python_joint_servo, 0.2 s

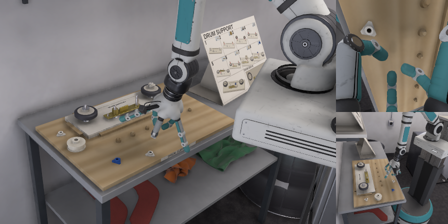R joints 10 43 135 1 -15 72, 454 -68 74, 29 -5 -95, 12 -99 9, 32, tips 0 -24 133, 113 -37 129, 14 19 133, -15 20 132, -111 -36 131. Torso joints 858. Base. Camera 43 900 748, 32 -81 -50, -91 -40 7
arm.servo_j([0.170, 0.747, 2.356, 0.013, -0.267, 1.250])
arm.gripper.move(0.032)
arm.move_thumb(0.000, -0.024, 0.133)
arm.move_index(0.113, -0.037, 0.129)
arm.move_middle(0.014, 0.019, 0.133)
arm.move_ring(-0.015, 0.020, 0.132)
arm.move_little(-0.111, -0.036, 0.131)
torso.move(0.858)
base.move(0.000, 0.000, 0.000)

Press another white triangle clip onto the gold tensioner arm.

arm.servo_j([0.113, 0.753, 2.401, 0.003, -0.328, 1.220])
arm.move_index(0.112, -0.037, 0.130)
arm.move_middle(0.015, 0.019, 0.132)
arm.move_little(-0.114, -0.037, 0.128)
